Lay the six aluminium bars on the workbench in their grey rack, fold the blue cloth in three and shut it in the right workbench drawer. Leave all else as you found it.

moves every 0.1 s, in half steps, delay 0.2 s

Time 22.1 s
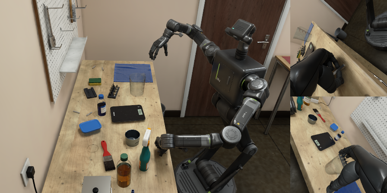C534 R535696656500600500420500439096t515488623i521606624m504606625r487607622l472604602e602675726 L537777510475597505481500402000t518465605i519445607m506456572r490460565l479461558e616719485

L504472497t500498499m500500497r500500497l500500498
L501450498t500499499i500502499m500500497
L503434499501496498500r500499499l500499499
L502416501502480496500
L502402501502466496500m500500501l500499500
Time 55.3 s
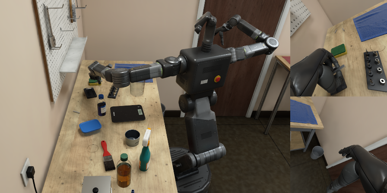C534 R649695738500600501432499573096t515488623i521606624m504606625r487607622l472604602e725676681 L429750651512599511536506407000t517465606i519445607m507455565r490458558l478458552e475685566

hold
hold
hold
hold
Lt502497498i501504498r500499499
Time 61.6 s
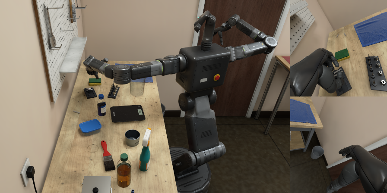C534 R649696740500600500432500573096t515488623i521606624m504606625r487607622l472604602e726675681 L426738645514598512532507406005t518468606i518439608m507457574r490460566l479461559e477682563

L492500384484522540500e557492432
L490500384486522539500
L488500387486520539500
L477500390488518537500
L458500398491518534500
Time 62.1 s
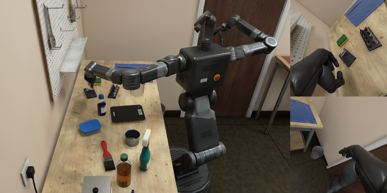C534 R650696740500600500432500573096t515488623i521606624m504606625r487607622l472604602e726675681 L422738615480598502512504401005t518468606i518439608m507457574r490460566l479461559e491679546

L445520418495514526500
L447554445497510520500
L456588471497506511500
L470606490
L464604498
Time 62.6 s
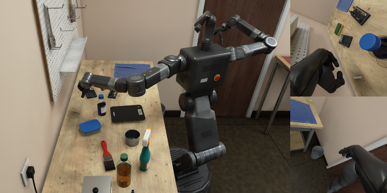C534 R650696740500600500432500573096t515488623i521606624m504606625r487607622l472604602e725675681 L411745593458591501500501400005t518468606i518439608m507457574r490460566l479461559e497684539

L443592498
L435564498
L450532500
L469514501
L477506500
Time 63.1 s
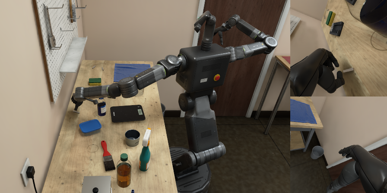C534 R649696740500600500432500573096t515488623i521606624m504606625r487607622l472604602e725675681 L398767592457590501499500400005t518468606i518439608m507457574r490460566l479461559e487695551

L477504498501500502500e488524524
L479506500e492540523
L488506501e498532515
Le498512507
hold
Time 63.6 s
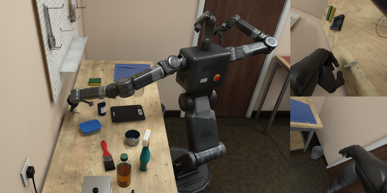C534 R650696740500600500432500573096t515488623i521606624m504606625r487607622l472604602e726675681 L393769591456590501499501400005t518468606i518439608m507457574r490460566l479461559e482700558

hold
hold
hold
L499498504
hold
L499496504
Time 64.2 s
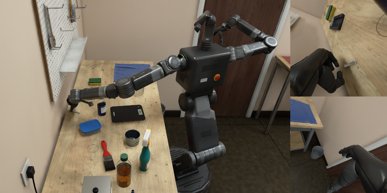C534 R650696740500600500432500573096t515488623i521606624m504606625r487607622l472604602e726675681 L392769591456590501499500400005t518468606i518439608m507457574r490460566l479461559e482701559

hold
hold
L503500503
L516508504498502501500
L530518504498504499500
L532518503
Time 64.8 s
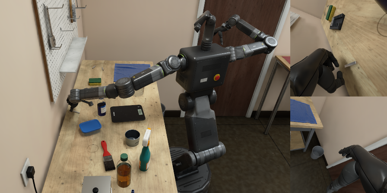C534 R649696740500600500432500573096t515488623i521606624m504606625r487607622l472604602e726675681 L392769592456590501499500400005t518468606i518439608m507457574r490460566l479461559e482701559

L524516504
L514514504
L507516504
L503514503
L501512502e503520503
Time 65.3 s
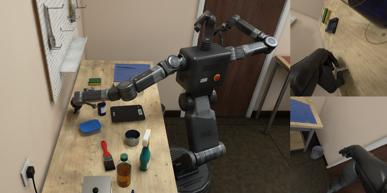C534 R650696740500600500432500573096t515488623i521606624m504606625r487607622l472604602e726675681 L398774592457590501497499400005t518468606i518439608m507457574r490460566l479461559e485703555

L501508502
hold
hold
hold
L501500502t499497500i500503500
L501502502502500501500t500495500i501505500
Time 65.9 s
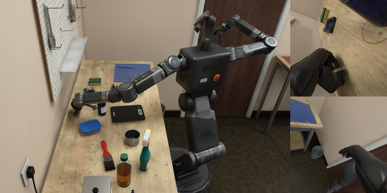C534 R649696740500600500432500573096t515488623i521606624m504606625r487607622l472604602e726675681 L398776592457590501497499400005t518468606i518439608m507457574r490460566l479461559e486706555

L501502502
L501502502t500497500i501505500
Lt500502499i500501499
Lt500500498i500503498m500500498r500500498l500500499
Lt500499498m500500497r500500497l501500497
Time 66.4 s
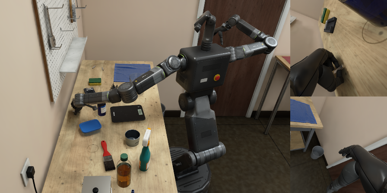C534 R650696740500600500432500573096t515488623i521606624m504606625r487607622l472604602e726675681 L398777593456590502497501400000t518464607i519443608m507457574r490460566l479461559e486707556

Lt500497499m500500497
Lm500500497r500500497l501499497
L501498502i500503500m500500497r500500497
L501486502m500500497l500500498e505502494
L502472501m500500497r500500497l500500498e509496487
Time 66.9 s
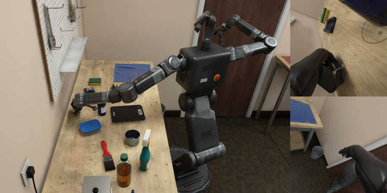C534 R650696740500600500432500573096t515488623i521606624m504606625r487607622l472604602e726675681 L398777592456590502497501400000t518464605i519444607m507456570r490460562l479461556e486707556

L510452499498500499500m500500497r500499498l500499498e514482475
L522438498498498499500i500502499m500500499l500499499e520464461
L541428497500492494500r499499500l500499501
L554420501504484491500m500500501r499499501l500500501
L557422523503480489500
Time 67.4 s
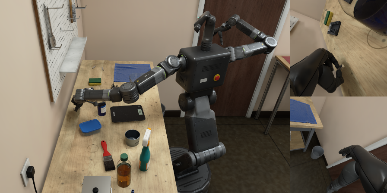C534 R649696740500600500432500573096t515488623i521606624m504606625r487607622l472604602e725675681 L401767592457590501498500400000t518464606i519444608m507456566r491459559l479460553e489703551

L546434553503480489500
L527462586505482488500
L507488604505482488500t500498500m500500501
L495504612505482488500
L495512612505480488500
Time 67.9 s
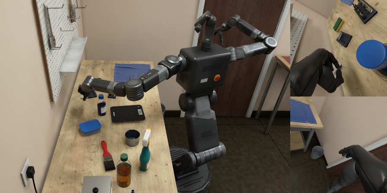C534 R650696740500600500432500573096t515488623i521606624m504606625r487607622l472604602e725675681 L412753603466594498514503401000t518464606i519444608m507456567r490459560l478460554e495693542

L497518611505480490500
L498524609506482492500
L500528608508482491500
L499532606508482491500
L500532600506482492500
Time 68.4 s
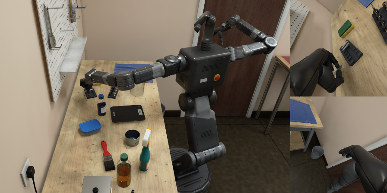C534 R650696740500600500432500573096t515488623i521606624m504606625r487607622l472604602e725675681 L411757630475597497530505405000t517464606i519444608m507456568r490459560l478460554e482687555

L499532590504484493500i501503498
L498534567505490494500t501497499i501504498m500500499
L500534544503494497500t501498499i501503498
L502522520
hold
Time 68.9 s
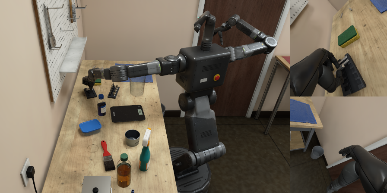C534 R649696740500600500432500573096t515488623i521606624m504606625r487607622l472604602e726675681 L411766651482598499542507409000t518464606i519444608m507456567r490459560l478460554e472686574

L500498500m500500501
hold
hold
L501500502498496501500
L501500502499492502500
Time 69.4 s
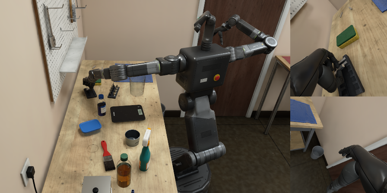C534 R650696740500600500432500573096t515488623i521606624m504606625r487607622l472604602e726675681 L411768653482598499543507410000t518464606i519445608m507456568r490459560l478460554e471687577

L501500502501492502500
L498500501500494500500
L498502501
L501506502
L501508502
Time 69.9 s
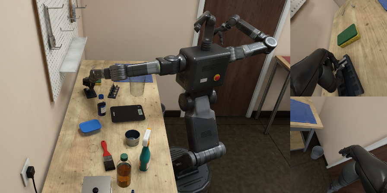C534 R650696740500600500432500573096t515488623i521606624m504606625r487607622l472604602e726675681 L411769653482598498547507412000t518464606i519445608m507456568r490459560l478460554e471687577

L501508502
L500506500
L500506500
hold
hold
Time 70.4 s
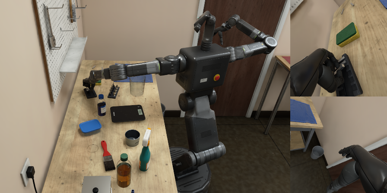C534 R649696740500600500432500573096t515488623i521606624m504606625r487607622l472604602e726675681 L411771653482598498547507412000t518464606i519445608m507456568r490459560l478460554e471687578

hold
hold
hold
L502500501
L502500499
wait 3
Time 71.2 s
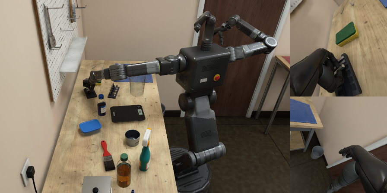C534 R649696740500600500432500573096t515488623i521606624m504606625r487607622l472604602e726675681 L411771652482598498547507412000t518464606i519445608m507456568r490459560l478460554e471687578

Lt500499500i500501500
Lt500501500i500501500
Li500499500
Lt500502500i500498500
Lt500502500i500497499
Lt500503500
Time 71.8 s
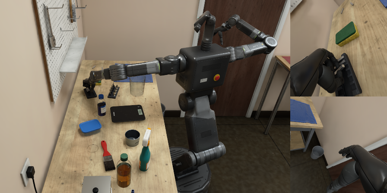C534 R649696740500600500432500573096t515488623i521606624m504606625r487607622l472604602e726675681 L411771652482598498547507412000t518465606i519444608m507456568r490459560l478460554e471687578

Lt500501500i499497500m500500502r500500502l500500502
Lm500500504
L501498502m500500505
L501496502i500499500r500500502l500500502
L501492502r500500502
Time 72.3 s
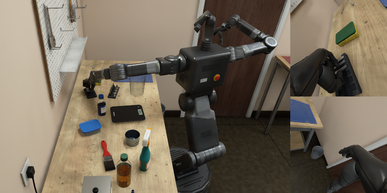C534 R649696740500600500432500573096t515488623i521606624m504606625r487607622l472604602e726675681 L411771652482598498547507412004t518467606i518440608m507457572r490459562l478460556e471687578

L501490502m499500501r500500502
L502482501r500500502l500500501
L507468502
L522458504501506502500m500500501
L544454508501520502500r500501501l501501501
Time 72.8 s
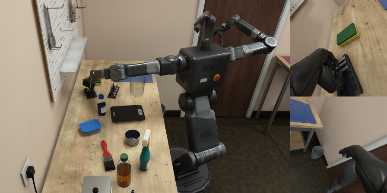C534 R649696740500600500432500573096t515488623i521606624m504606625r487607622l472604602e726675681 L411768653482598498547507412004t518467606i518439608m506457574r490459565l478460558e471687576

L563452511498534501500
L574454510498546501500
L576454511498550501500
L576456511498552501500
Re501500502 L577456513498554501500e514508475
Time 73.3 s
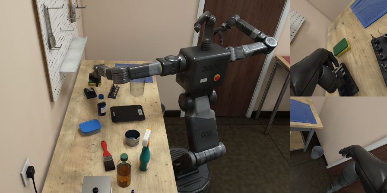C534 R650696740500600500432500573096t515488623i521606624m504606625r487607622l472604602e726675681 L424757654480598502524507403004t518467606i518439608m506457574r490460566l479461559e475686568

L579456513498554501500
L577456513498554501500
L577458513498554501500
L570460513498550501500
L562464511498544499500
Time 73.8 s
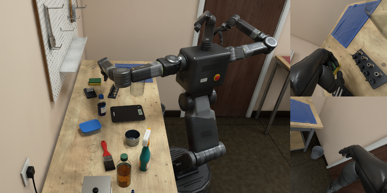C534 R650696740500600500432500573096t515488623i521606624m504606625r487607622l472604602e725675681 L443747657481598509479505402004t518467606i518439608m506457574r490460566l479461559e478687562

L544474508499530498500
L522488504499516498500
hold
L499500502500500500500
hold
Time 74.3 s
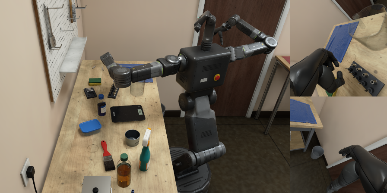C534 R650696740500600500432500573096t515488623i521606624m504606625r487607622l472604602e726675681 L455740659484598514453504412004t518467606i518439608m506457574r490460566l479461559e478687562

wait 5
L499500502
hold
hold
L501500502
B499500500
B496502500
B490504500
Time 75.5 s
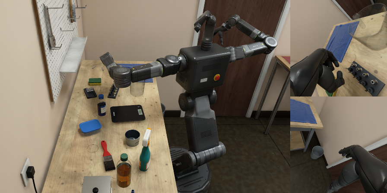C534 R650696740500600500432500573096t515488623i521606624m504606625r487607622l472604602e726675681 L455741659484598514453505412004t518467606i518439608m506457574r490460566l479461559e478687563

B483507500
B476510499
B469512499
B463515499
B457517500
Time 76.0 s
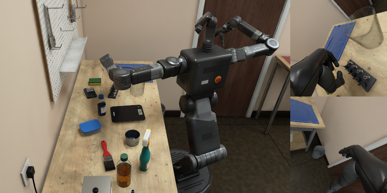C534 R651696730500600500432500573096t515488623i521606624m504606625r487607622l472604602e726675669 L455741649484598513453504412004t518467606i518439608m506457574r490460566l479461559e478687551

B453519499
B449521499
B444523499
B442523499
B440523499
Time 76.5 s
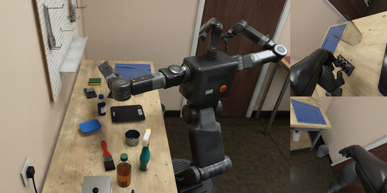C534 R652696700500600500432500574096t515488623i521606624m504606625r487607622l472604602e728675640 L457741620484598513453504412004t518467606i518439608m506457574r490460566l479461559e480687523

B440524499
B439525499
B439525499
B440524499
B443523499
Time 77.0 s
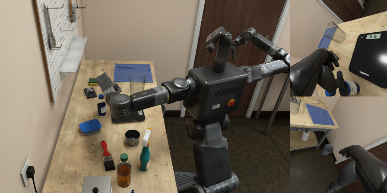C534 R655696667500600500433500574096t515488623i521606624m504606625r487607622l472604602e730675611 L459740588484598514452505412004t518467606i518439608m506457574r490460566l479461559e481687494

B447521499
B451520499
B456518499
B460516499
B465514499
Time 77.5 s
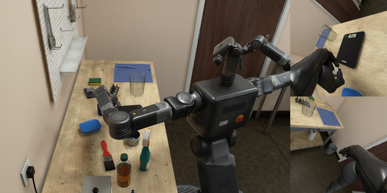C534 R657696632500600500433500574096t515488623i521606624m504606625r487607622l472604602e732675573 L461740553484598514452505412004t518467606i518439608m506457574r490460566l479461559e483687457

B472511500
B479508500
B486506500
B493503499
hold
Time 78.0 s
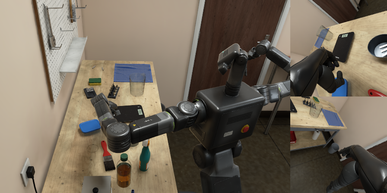C534 R658696617500600501433500574096t515488623i521606624m504606625r487607622l472604602e733675558 L462740539484598514452505412004t518467606i518439608m506457574r490460566l479461559e483687443

hold
hold
hold
hold
hold
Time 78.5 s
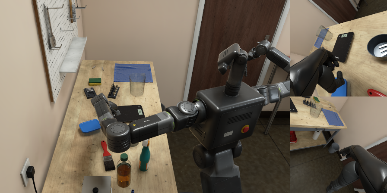C534 R658696617500600500433500574096t515488623i521606624m504606625r487607622l472604602e733675556 L462741539484598514452504413004t518467606i518439608m506457574r490460566l479461559e483687442

hold
hold
hold
B495502500
B484506501
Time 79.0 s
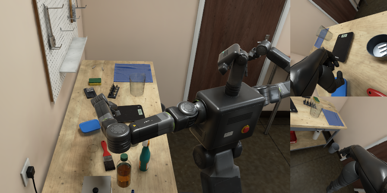C534 R658696616500600500433500574096t515488623i521606624m504606625r487607622l472604602e733675556 L462741538484598514452505413004t518467606i518439608m506457574r490460566l479461559e484687441

B470511501
B461514501
B459515501
B463513502
B475509501
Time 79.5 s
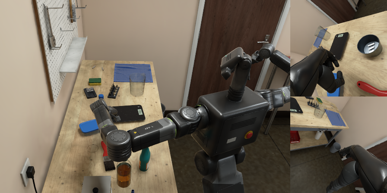C534 R659696599500600500433500574096t515488623i521606624m504606625r487607622l472604602e735675539 L464740520484598514452505412004t518467606i518439608m506457574r490460566l479461559e485687423

hold
hold
hold
hold
hold
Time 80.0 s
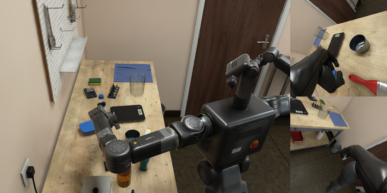C534 R659697595500600499433501574096t515488623i521606624m504606625r487607622l472604602e734676535 L464741516484598513452504412004t518467606i518439608m506457574r490460566l479461559e485686419

hold
hold
hold
hold
hold
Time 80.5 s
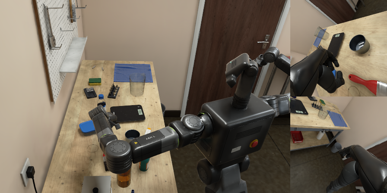C534 R660696592500600500433500574096t515488623i521606624m504606625r487607622l472604602e735675533 L464740513484598514452505412004t518467606i518439608m506457574r490460566l479461559e486687417

hold
L487506470498512499500t499504500i499497500
L473516439495526497500t499509501i499491500
L460524416493536496500t499509502
L456528407490542495500t499506500i499494500
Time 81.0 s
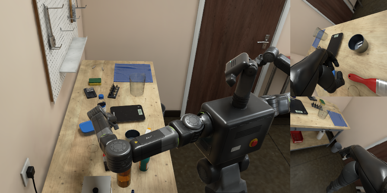C534 R660696594500600500433500574096t515488623i521606624m504606625r487607622l472604602e735675533 L462741511485598513448504415007t518469606i518437608m506457574r490460566l479461559e486687417

L454528401490544495500t500502499
L454528403490544495500
L454530401488546495500
L454530401488546495500
L454530403488544495500
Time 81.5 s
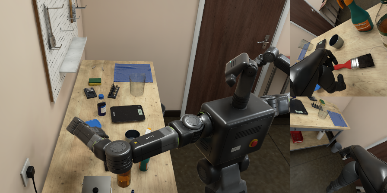C534 R659696593500600500433500574096t515488623i521606624m504606625r487607622l472604602e735675533 L452749487494599511421501438018t517477606i517429608m506457574r490460566l479461559e486687417

L455534405488544495500
L461552420489540497500
L470568436489534499500
L483572463492526500500
L494564485494520500500
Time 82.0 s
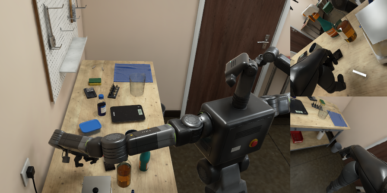C534 R659696593500600500433500574096t515488623i521606624m504606625r487607622l472604602e735675533 L441759463500600504405501470018t517477606i517429608m506457574r490460566l479461559e481686426

L499540498496512501500
L501516502
hold
hold
hold
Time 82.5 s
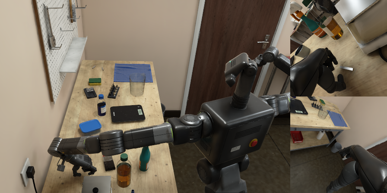C534 R659696593500600500433500574096t515488623i521606624m504606625r487607622l472604602e735675533 L440770460500600500402500482018t517477606i517429608m506457574r490460566l479461559e478688436

hold
hold
L501496502
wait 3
L506512492498498501500
L511524482498496501500
